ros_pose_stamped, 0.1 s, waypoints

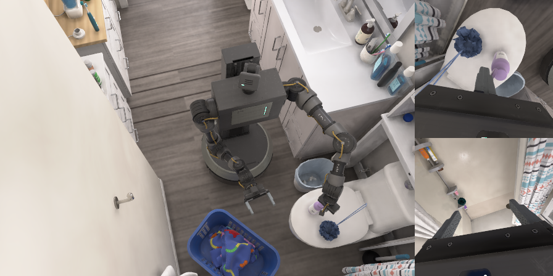R 607 -67 874, 93 13 33, -15 99 2, 110. L 672 315 668, 19 9 -98, -88 -42 -21, 0. Camera 854 -358 2559, -38 6 -92, 23 97 -4
right_pose: {position: {x: 0.6069, y: -0.0671, z: 0.8737}, orientation: {x: -0.034, y: 0.577, z: 0.068, w: 0.813}}
right_gripper: {position: 0.1096}
left_pose: {position: {x: 0.6719, y: 0.3154, z: 0.6678}, orientation: {x: -0.840, y: 0.533, z: -0.057, w: 0.089}}
left_gripper: {position: 0.0000}

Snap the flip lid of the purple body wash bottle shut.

right_pose: {position: {x: 0.5798, y: -0.0364, z: 0.9167}, orientation: {x: -0.038, y: 0.506, z: 0.082, w: 0.858}}
left_pose: {position: {x: 0.6591, y: 0.3118, z: 0.6726}, orientation: {x: -0.837, y: 0.537, z: -0.058, w: 0.087}}
